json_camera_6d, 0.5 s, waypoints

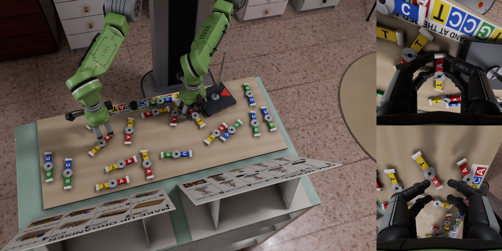R -289 8 1111, -2 48 88, -38 -81 44, 33, tips 19 -25 146, 18 24 147, -18 24 147, -18 -24 147. L 11 -58 1229, -3 52 85, 82 -47 32, 18, tips 18 18 146, 18 -16 146, -18 -16 146, -18 18 146. Base. Camera 1063, 6 -49 -87
{"right": {"position": [-0.289, 0.008, 1.111], "rotation": [-0.923, 0.330, -0.198, -0.384, -0.814, 0.435], "gripper": 0.033, "thumb": [0.019, -0.025, 0.146], "index": [0.018, 0.024, 0.147], "middle": [-0.018, 0.024, 0.147], "ring": [-0.018, -0.024, 0.147]}, "left": {"position": [0.011, -0.058, 1.229], "rotation": [-0.565, -0.711, 0.418, 0.825, -0.468, 0.318], "gripper": 0.018, "thumb": [0.018, 0.018, 0.146], "index": [0.018, -0.016, 0.146], "middle": [-0.018, -0.016, 0.146], "ring": [-0.018, 0.018, 0.146]}, "base": [0.000, 0.000, 0.000]}

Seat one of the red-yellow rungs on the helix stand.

{"right": {"position": [-0.289, 0.008, 1.112], "rotation": [-0.923, 0.330, -0.198, -0.384, -0.814, 0.435], "gripper": 0.033, "thumb": [0.019, -0.024, 0.146], "index": [0.018, 0.025, 0.147], "middle": [-0.018, 0.024, 0.147], "ring": [-0.018, -0.024, 0.147]}, "left": {"position": [0.016, -0.076, 1.194], "rotation": [-0.505, -0.743, 0.440, 0.863, -0.415, 0.289], "gripper": 0.003, "thumb": [0.018, 0.004, 0.140], "index": [0.018, 0.003, 0.137], "middle": [-0.018, 0.004, 0.137], "ring": [-0.018, -0.004, 0.137]}, "base": [0.000, 0.000, 0.000]}
